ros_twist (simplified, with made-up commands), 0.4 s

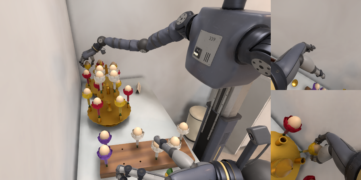R 607 -642 216, 14 -24 -96, 98 20 9, 43, tips 15 17 124, 24 75 125, 6 77 125, -10 41 59, -22 41 54. L 479 322 407, 54 -83 -16, -84 -53 -10, 96, tips 15 12 123, 21 -106 124, 4 -106 125, -13 -107 122, -28 -104 102. Base. Camera 554 507 691, -24 -81 -53, -96 26 3

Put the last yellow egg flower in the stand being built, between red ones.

right_twist: {linear: {x: -0.005, y: 0.002, z: -0.038}, angular: {x: 0.00, y: 0.00, z: 0.00}}
right_gripper: {position: 0.029}
right_thumb: {thumb_x: 0.000, thumb_y: 0.000, thumb_z: 0.000}
right_index: {index_x: 0.000, index_y: 0.000, index_z: 0.000}
right_middle: {middle_x: 0.000, middle_y: 0.000, middle_z: 0.000}
right_ring: {ring_x: 0.000, ring_y: 0.000, ring_z: 0.000}
right_little: {little_x: 0.000, little_y: 0.000, little_z: 0.000}
left_twist: {linear: {x: 0.000, y: 0.000, z: 0.000}, angular: {x: 0.00, y: 0.00, z: 0.00}}
left_gripper: {position: 0.096}
left_thumb: {thumb_x: 0.000, thumb_y: 0.000, thumb_z: 0.000}
left_index: {index_x: 0.000, index_y: 0.000, index_z: 0.000}
left_middle: {middle_x: 0.000, middle_y: 0.000, middle_z: 0.000}
left_ring: {ring_x: 0.000, ring_y: 0.000, ring_z: 0.000}
left_little: {little_x: 0.000, little_y: 0.000, little_z: 0.000}
cmd_vel: {linear: {x: 0.000, y: 0.000}, angular: {z: 0.000}}
